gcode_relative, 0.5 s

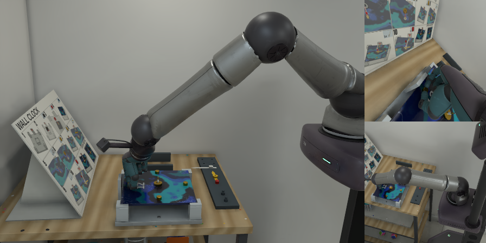R 633 -88 893, 0 -1 -100, 25 -97 1, 3, tips 17 33 106, 18 58 107, 6 45 62, -10 43 56, -22 42 51. Base. Camera 599 789 1352, -12 -95 -28, -99 11 4

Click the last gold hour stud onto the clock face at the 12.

G91 G1 X0.2 Y0.0 Z7.3 A0.0 B0.1 C0.0 S0.0
M100 (thumb) -0.6 -3.6 1.6
M100 (index) -0.6 2.7 1.5
